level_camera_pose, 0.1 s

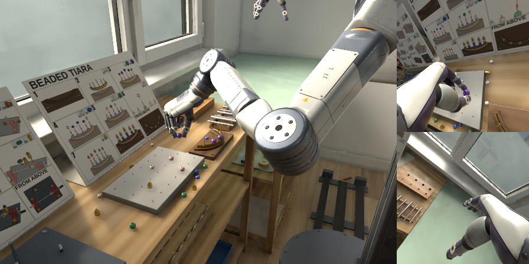R 280 119 1259, 0 100 0, -89 0 45, 96, tips 15 -12 123, 21 106 124, 4 106 125, -13 107 122, -28 104 102. L -59 388 786, -1 100 3, 99 0 13, 3, tips 15 -33 124, 16 -58 126, 6 -44 68, -10 -41 60, -22 -40 55. Base. Camera 475, 0 44 90, 100 1 0
R570530565500600500411500545096t500500500i500500500m500500500r500500500l500500500 L485597446499600503599500513003t500500500i500500500m500500500r500500500l500500500 B500500500

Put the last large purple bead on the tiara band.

L493595452500600503600500496000t501494498i500504499r500500501l501500500
